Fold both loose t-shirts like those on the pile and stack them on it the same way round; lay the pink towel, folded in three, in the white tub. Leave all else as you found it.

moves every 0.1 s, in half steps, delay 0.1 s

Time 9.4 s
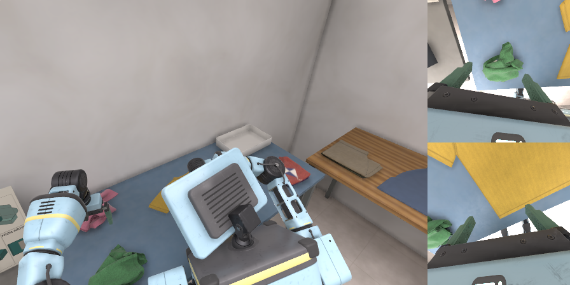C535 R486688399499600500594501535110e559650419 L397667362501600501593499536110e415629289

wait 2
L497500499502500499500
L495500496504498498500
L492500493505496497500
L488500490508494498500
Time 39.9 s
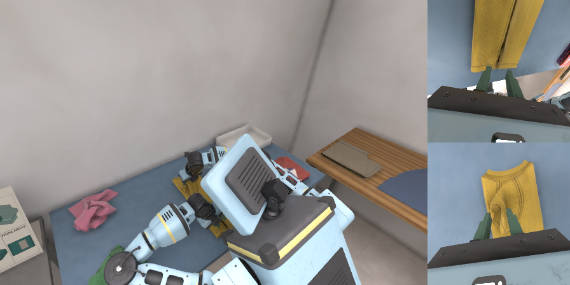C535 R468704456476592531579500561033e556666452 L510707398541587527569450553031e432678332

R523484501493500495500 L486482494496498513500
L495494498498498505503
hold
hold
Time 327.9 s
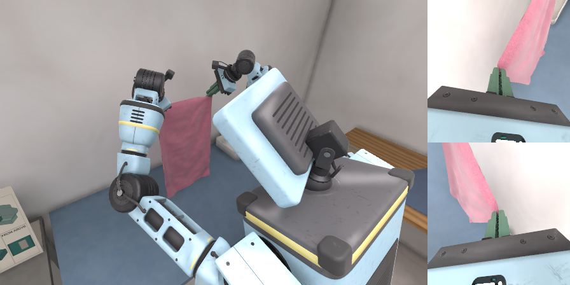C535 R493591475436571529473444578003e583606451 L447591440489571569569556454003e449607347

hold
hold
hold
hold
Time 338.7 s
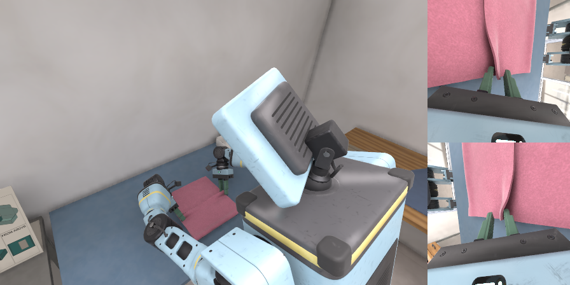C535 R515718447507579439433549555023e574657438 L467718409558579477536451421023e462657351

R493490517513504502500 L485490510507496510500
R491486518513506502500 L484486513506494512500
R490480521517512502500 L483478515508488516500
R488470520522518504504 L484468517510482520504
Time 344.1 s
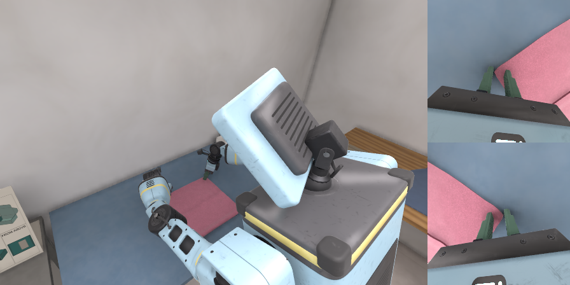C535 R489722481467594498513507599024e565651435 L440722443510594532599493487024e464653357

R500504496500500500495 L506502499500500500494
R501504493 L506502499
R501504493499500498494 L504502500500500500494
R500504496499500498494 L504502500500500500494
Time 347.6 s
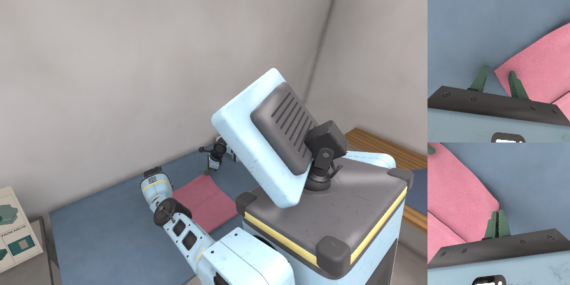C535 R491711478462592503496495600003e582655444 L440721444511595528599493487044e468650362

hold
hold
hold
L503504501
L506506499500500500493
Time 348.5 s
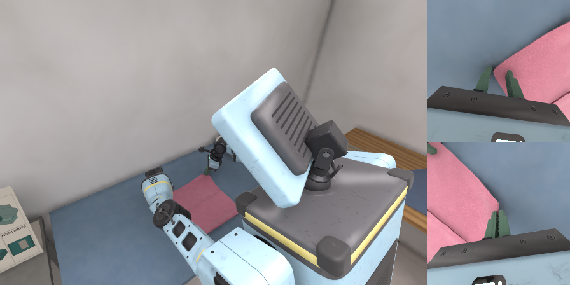C535 R491710478462592503496495600003e582655444 L441722444510595528599493487031e468651360

L507504496
L506504499500500500495
L506504499
L506504499500500500493
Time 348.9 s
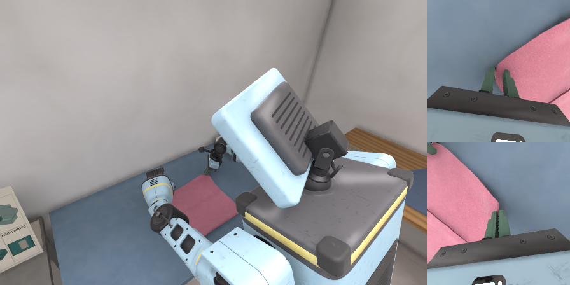C535 R491710478462592503496495600003e582655444 L443722443510595528599493487018e466653358

L508504498
L505504497500500500494
L506504499500500500494
hold
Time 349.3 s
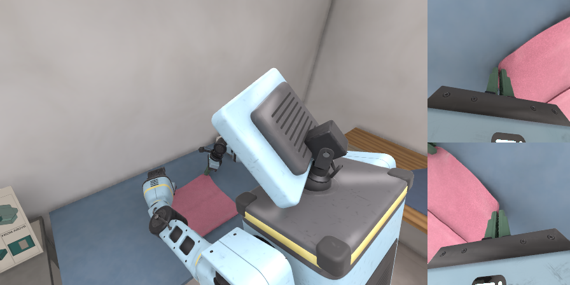C535 R491711478462592503496495600003e582655444 L444722443510595529599493487004e465654356

hold
hold
L501490497504506503500
L500476496508514507500
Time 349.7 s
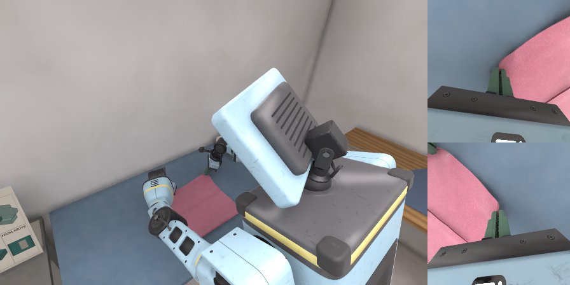C535 R491711478462592503496495600003e582655444 L444721443510595529599494487004e465655356

L497466495509516509500
L501464493509516509500
L503464494511516508500e467498463
R502500499500498500500 L505464493511516508500
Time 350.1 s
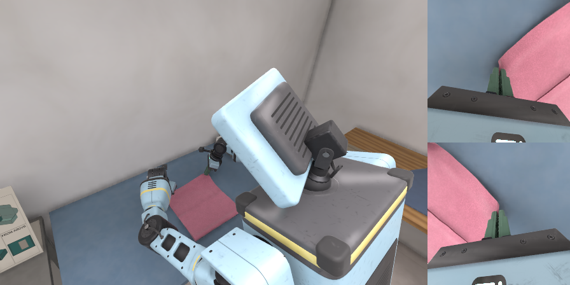C535 R491710478462592503496495600003e582655444 L444714442507594534597502475003e458656349

R504490495503490501500 L506462490508518507500
R508478489505482502500 L511462486504522507500
R515464481508478503500 L515460481504522507500
R518454475508476503500 L519458476504524507500
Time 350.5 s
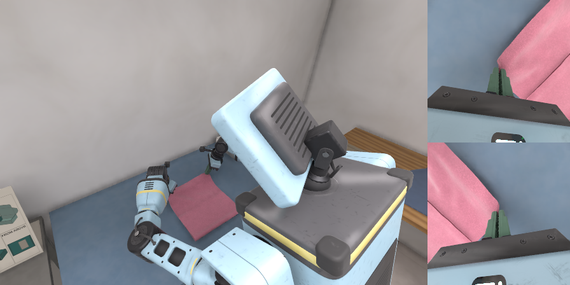C535 R492707476461592503487492599003e584655445 L446706439507592538592509461003e453655342

R522454473507476501500 L521464471503522505500
R525458469507478501500 L523468470504522507500
R524468467508480503500 L523476470504520507500
R525476467508484503500 L525478469504516507500
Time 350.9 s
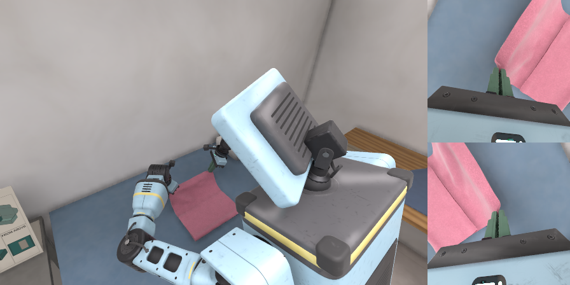C535 R497697470459591502471485594003e593654449 L451698433508591540584516447003e448654335

R525480467508486503500 L526480468504514507500
R529482465507486501500 L527482466504514507500
R530484462507486501500e538494507 L528484463504514507500
R529486460508486503500e538494507 L530488462505514506500
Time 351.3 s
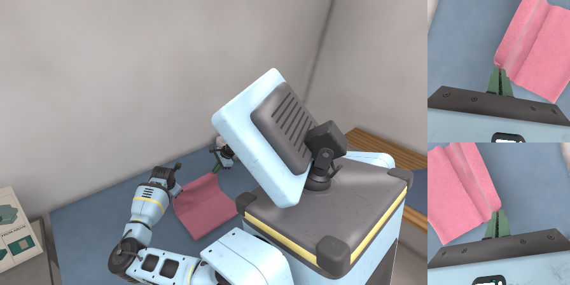C535 R503693462457590503461478589003e601654451 L456694426507591542576522439003e444654328

R527490461508486503500 L528492463505514506500
R530498462507488501500 L528496463504512507500
R529498465508492503500 L527496466504508507500
R528504463506496503500 L529504465505504504500
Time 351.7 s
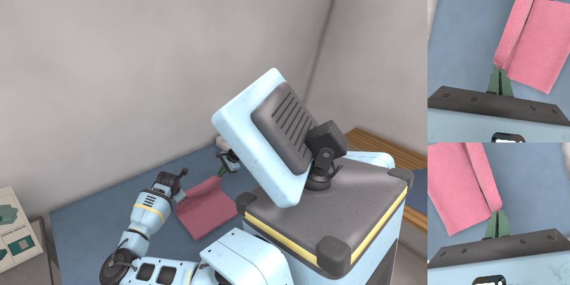C535 R509691454455589505453472584003e609654452 L462692418506589545569529434003e442655320

R528510463506498503500 L529508465505502504500
R527512466506498503500 L527512466505502506500
R526516464506498503500 L527514466505502506500e495504469
R527518466508498503500 L527518466505502504500
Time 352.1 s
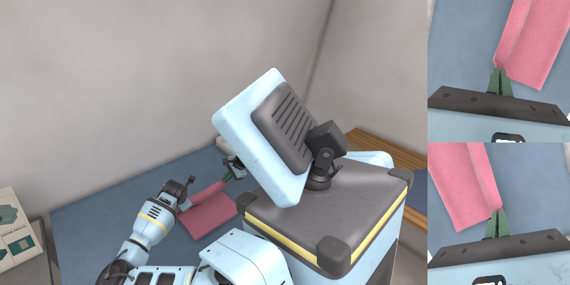C535 R515693446453588509453466581003e616656451 L468694411503588548567534434003e441656313

R526520464508498503500 L525518467505502504500
R527524466506498503500 L525522467505502506500
R528534463506498503500 L526530464506502508500
R528542463509498504500 L530540462506502508500
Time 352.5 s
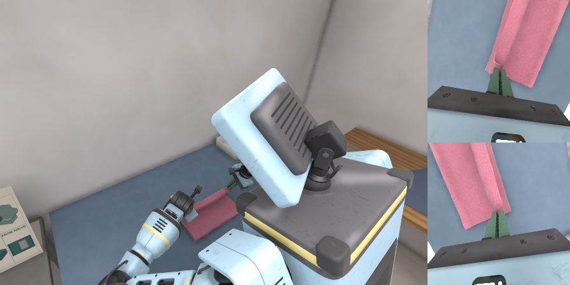C535 R521698438450586513453461579003e622659449 L474699403500586552564540434003e441658306

R527546466509500504500 L527544466506502508500
R525550469509500504500 L523546470505500506500
R518544477509500504500 L518542477505500506500
R513538482506500503500 L514536484505500504500
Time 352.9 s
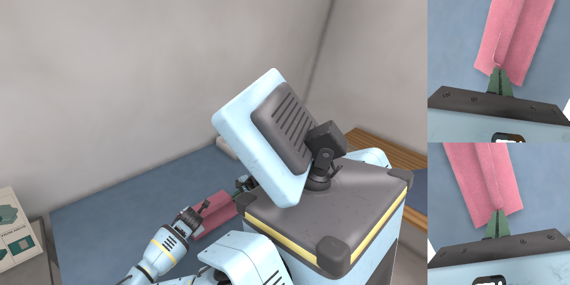C535 R526708431448583519454454576003e628665445 L479708396495583555561546436003e443663299

R511532486505500504500 L511530486505500504500
R510528488506500503500 L508528489505498504500
R507524492506502503500 L507524492505498504500
R503520494504502503500 L505520493505500504500
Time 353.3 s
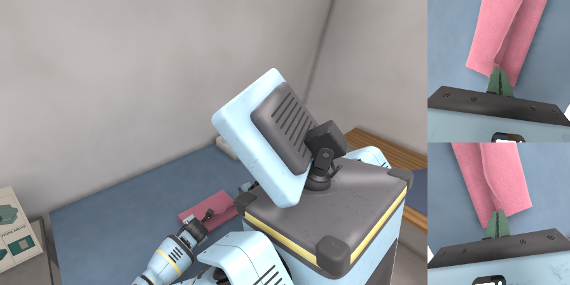C535 R529715428445581523455449574003e631669442 L481715394492581558560550438003e446667295

R501512497503500501500 L503512496504500503500
hold
R500500500
hold
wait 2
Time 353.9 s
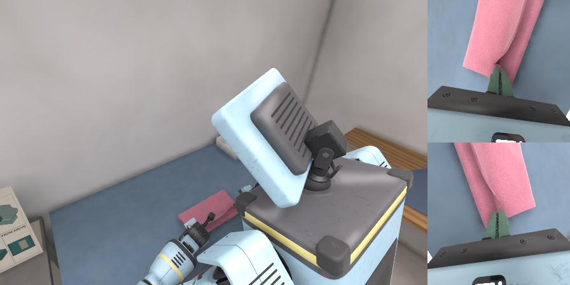C535 R529717428445580524456448573003e632671440 L482717393491580560559553439003e447669294

R504500498 L504500498
R507500496500500500509 L507500496500500500509
R507500496 L506500495
R504500495500500500508 L504498495500500500513
R504498495 L504498495
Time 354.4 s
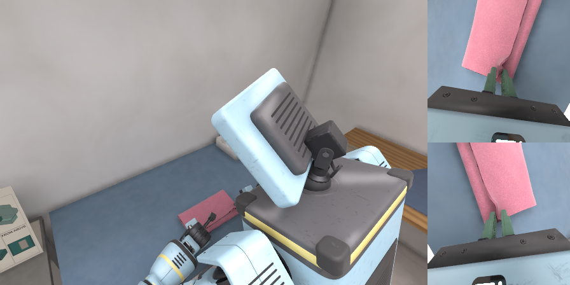C535 R530717427445580524456448573012e633671440 L483717392491580560559553439012e447669294

R505496493500500500503 L505498493500500500503
R508494489496498497500 L505494488496502497500
R511492487495496494503 L505492484491504496503
R511488490494496492500 L505488484489504497500
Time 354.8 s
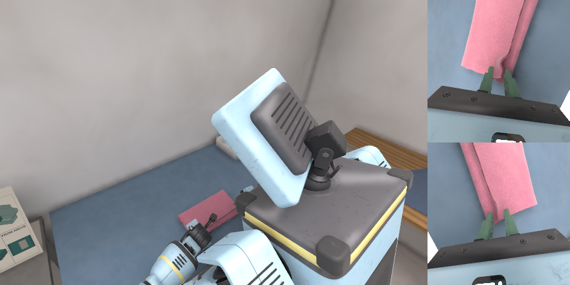C535 R531716426445580523455449573023e634670440 L484716391492580559559552438023e447669293

R509488491493498490506e491484514 L506488486488504495505
R505486493491498487500 L504486491486502494500
R500484496491500482505 L503486496482500496506
R494484497491502482500 L504484500480498497500
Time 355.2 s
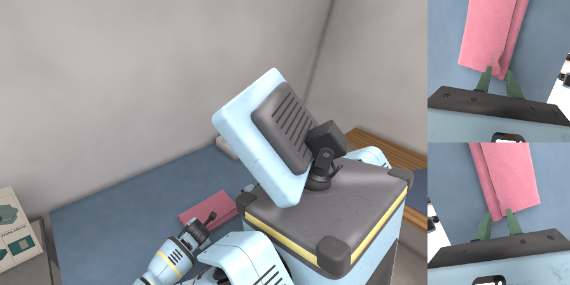C535 R533713423451585517450456575032e632667443 L485713388496586552559544432031e445666294

R493482495491502482506 L504482503480498497505
R493480495491500482500 L505482502480498497500
R490480494491500482505 L508480503479500495506
R486478491491500482500 L510478506479500495500
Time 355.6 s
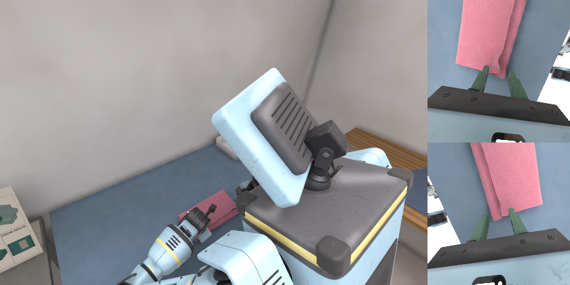C535 R532710423463592512446468578043e624666445 L486710388498592539561532428042e444665302

R488478490491502482500 L509480509482498496500
R493486495 L505486506488500499500
R497496499498500496500 L501494502496500500500
hold
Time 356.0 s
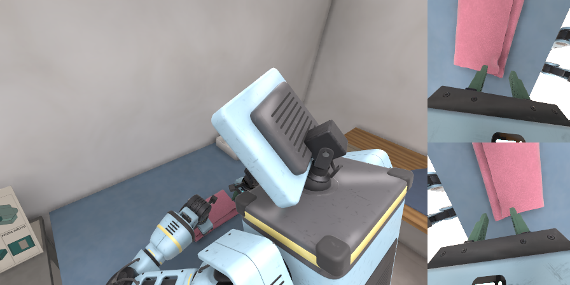C535 R529706421473596506443479580048e615664447 L488706389501596527562521425048e444663311

hold
hold
hold
L500502500
R500502500
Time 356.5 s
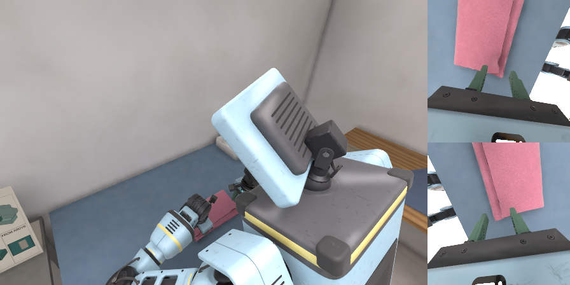C535 R529705421474596506443479580048e615664447 L488705389501596527562521425048e444663311

L500502500
hold
hold
hold
R475500529495500496500 L477502530495500496500
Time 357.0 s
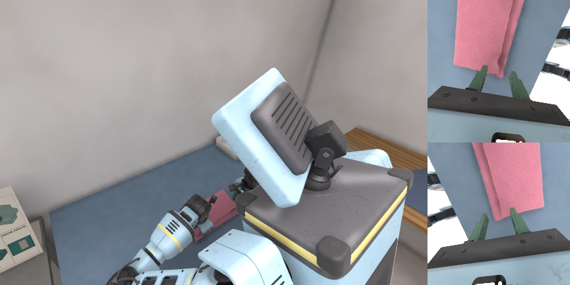C535 R529706421474596506443479580048e615664447 L488706389501596527562521425048e444663311

R452502559491498491500 L454502560490502494500
R444504570490498489500 L443504572487502493500
R448506565491498491500 L447506568488502495500e503480553
R453504558491498491500 L454506560490502494500
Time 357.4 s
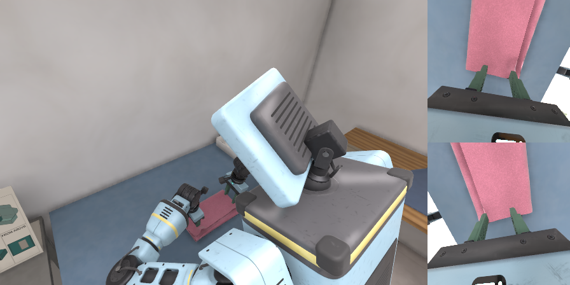C535 R520707432480598500441488580048e608662448 L479707401505598519562512423048e445661318

R458506553491498491500 L458506553490502494500
R462508549491498491500 L461508550488502495500
R466510543491498491500 L465510545488502495500
R471512535491498491500 L472512537490502494500
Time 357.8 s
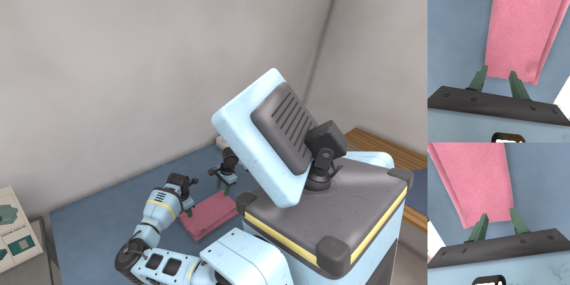C535 R511708444487599492439498579048e597659447 L470708412511599511561502421048e447658329

R478512527491498491500 L478512527489502492500
R485512519491498491500 L483512520488502495500
R491514514491498491500 L489514513488502495500
R495518507493500495500 L497518506
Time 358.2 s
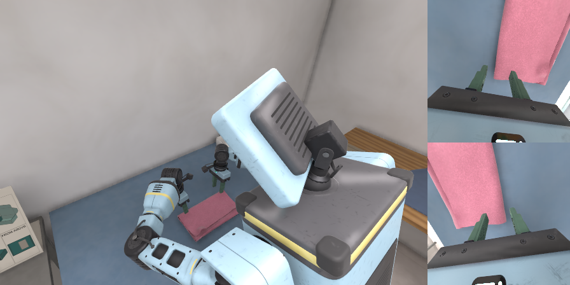C535 R507711449494599485438508578048e587657445 L466711418516599502560492420048e451657339

R498522501496500497500 L498520501496500497500
R501526497499500498500 L500526500
R502530499499500498500 L500532500497500499500
R500536500497500499500 L500536500
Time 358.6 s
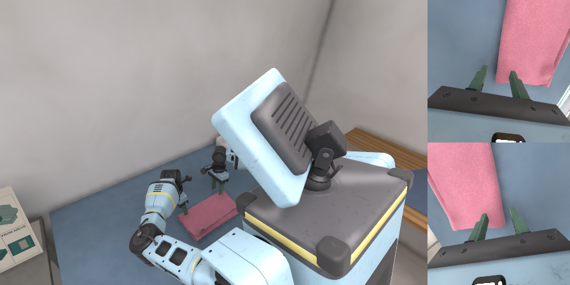C535 R506716449496598482438512578048e584658444 L465716418519598499559488420048e453657342

R500536500497500499500 L500534500499500498500
R500522500 L500522500
hold
hold
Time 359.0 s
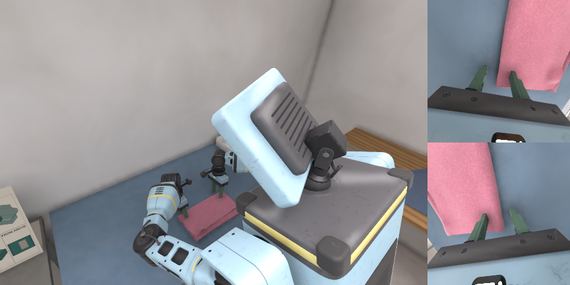C535 R506721449497598480438514577048e583660442 L466721418520598498559486420048e455660343

hold
R501506497499498498500 L501506497497502499500
R504506495496498497493 L503506494495502498493
R505506493495500496500 L505506493494500497500
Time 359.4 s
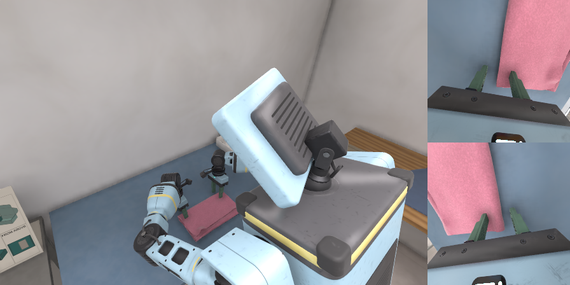C535 R507722449498598480438515577048e582660442 L466721418520598496558485420048e456660343

R505506493495500496491 L505506493495500496488
R505506493495498496500 L503506494496502497500
R504506495495498496493 L503506494496502497493
R505506493495500496500 L505506493494500497500
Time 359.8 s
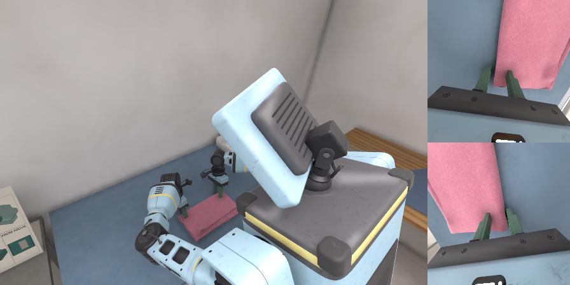C535 R508722448501597476438520576028e581660441 L467721417523597492557480420028e456660344

R506506495495500496490 L503506494495500496490
R505506493495500496490 L503506494496500497490
R506506495495500496490 L503508494496500497493
R506508495496498497500 L503508494495502498500
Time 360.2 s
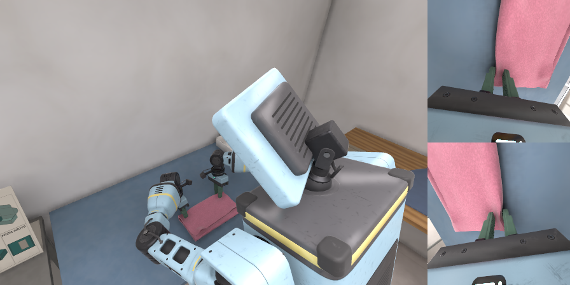C535 R508721446504596473438524575014e580660441 L468721416526596489557476421014e457660345

R504508495496498497494 L503508494495502498493
R504508495496500497494 L503508494496500497493
R503510496499500498495 L502510495497500499495
R504510498499500498495 L500508496497500499495
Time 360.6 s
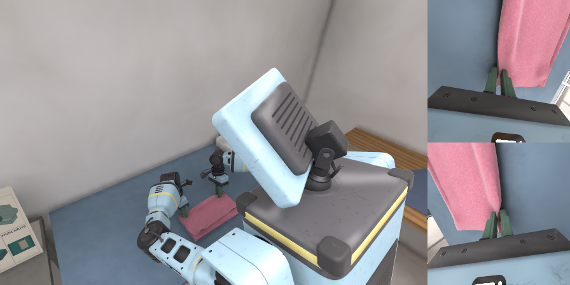C535 R509721446505595470438527574009e579659440 L468721415527595487556473421008e458659346

hold
L500510496500500500500
hold
hold
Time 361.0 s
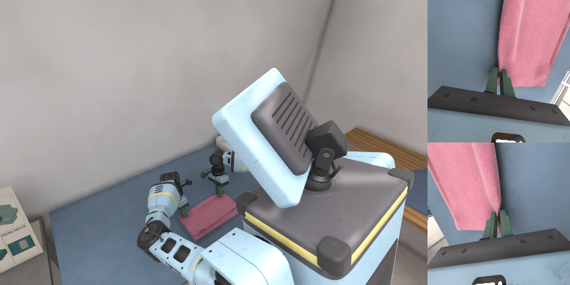C535 R509721446506595470438527574009e579659440 L468721415527595487555473421008e458659346

R504496495505502502500 L502496495504500503500
R504480495509502504500e530496518 L503482494507498505500
R504470495510502506500e531490520 L505472493508498507500
R505466497508502507500 L504468495511498508500
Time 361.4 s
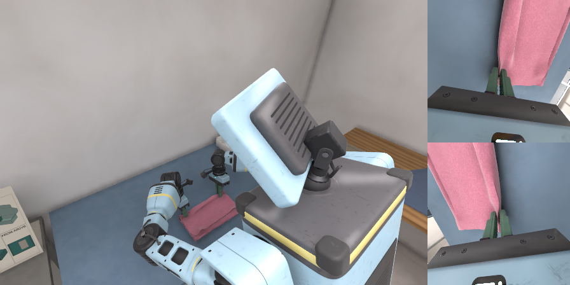C535 R509718445503596474438522575008e582659442 L469718414525596490557477421006e456660343

R504466498509502509500 L503466496511498508500
R503470496508502507500 L502470495508498507500
R501480497506500503500 L501482497
L500494500
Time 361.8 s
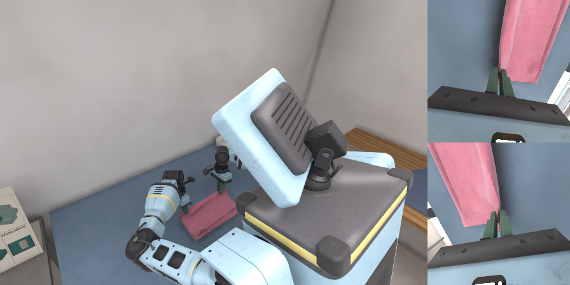C535 R510711444498598480438514577008e588658445 L469711413519598497559486420006e452658338

R500502500500500500500
R500502500
R500498500 L502498499503500501500
R503478496505502504500 L503480496506500503500e486490487
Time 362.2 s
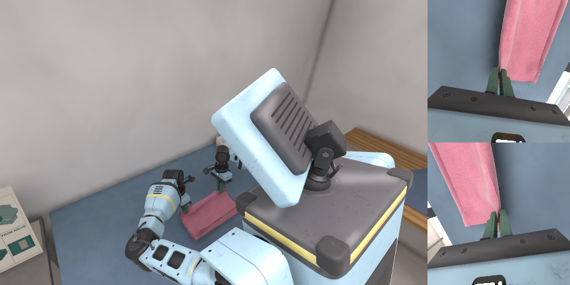C535 R510711444498598480438514577008e588657446 L469711413519598497559486420006e451658338

R504458495511502508500 L503460494510498506500e481484481
R506450495514502511500 L505448493512498510500e480482479
R505450493512502510500 L507450492512498510500
R505452493512502510500 L505450493512498510500
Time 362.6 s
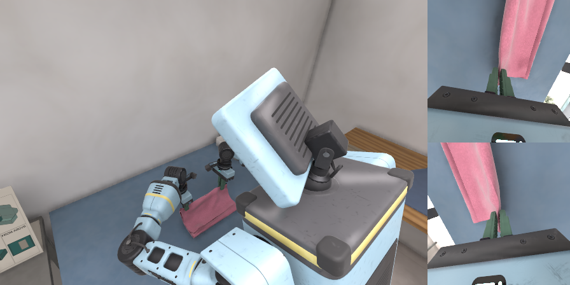C535 R511702443491599488439504579007e592655448 L470702412513599505560496420006e448655334

R504450495512502510500 L503448494514498509500
R504450495514502509500 L503450494514498509500
R503452494512502510500 L505454493511498508500
R503470496507502505500 L503470496507498505500
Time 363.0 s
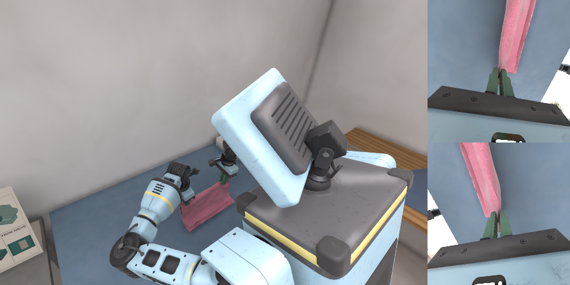C535 R512691442484599498440492579007e596652450 L471691411506599515561508422006e445652330

hold
hold
hold
hold
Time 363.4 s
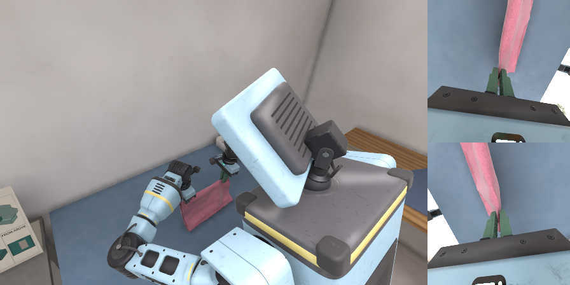C535 R512689442483599500440490580007e597651451 L471689410505598517562511422006e444651330

L502500499
hold
hold
hold
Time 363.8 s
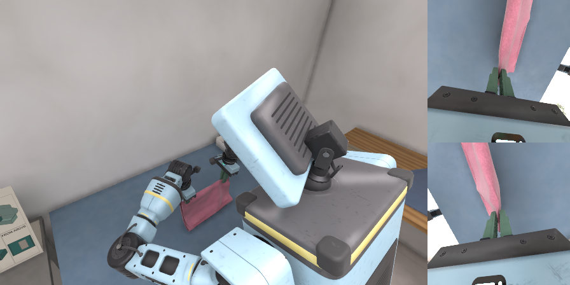C535 R512689442483599500440490580007e597651451 L472689410505598517562511422006e444651330

hold
hold
R494484510505502504500 L492484511504500503500
R485470519508502507500 L483470520508498507500
R482462523511502508500 L481462524509498509500
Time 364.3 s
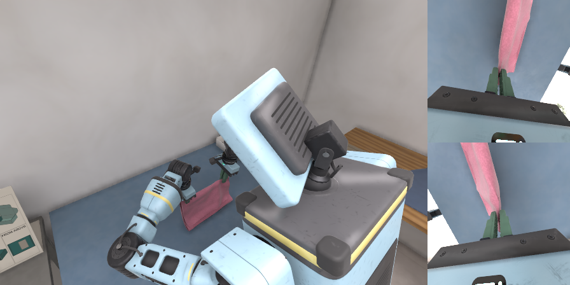C535 R512687442482598501441488580007e597651451 L471688411504598518562512422006e444651330

R482466523511502508500 L482464523511498508500
R483462524511502508500 L482462523511498508500
R483464524511502508500 L482464523511498508500
R482464523511502508500 L483464524511498508500
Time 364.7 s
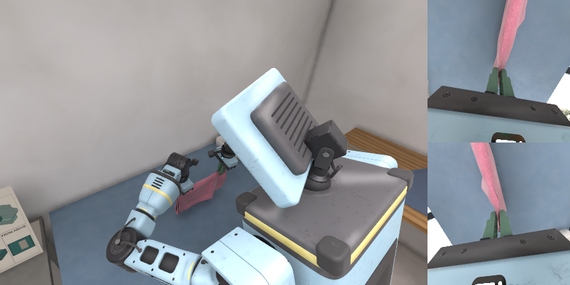C535 R508679447476597508443479579007e595647452 L467680416498597525562521424006e443647332

R481464524511502508500 L483464524509498509500
R482464523511502508500 L482462523509498509500
R483462524511502508500 L482464523511500508500
R482462523509502509500 L482464523511500508500
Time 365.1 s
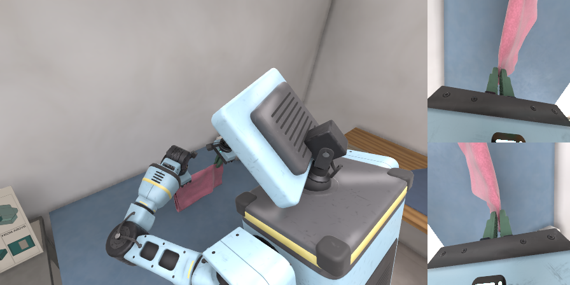C535 R504672452471594516445470578007e593643453 L463672421492594532562530427006e443643334

R483466520508502507500 L483466520510498506500
R489480514506500503500 L489478513
hold
R500500500501500502500 L500500500501500502500
